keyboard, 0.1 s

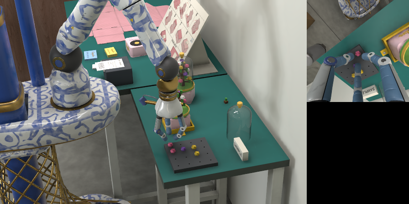R 0 990 1388, 0 100 0, 80 0 60, 23, tips 0 -19 147, 17 10 147, -17 10 147. Base. Camera 1053, -3 53 85, 100 5 0

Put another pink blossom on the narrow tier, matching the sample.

> d1 f7
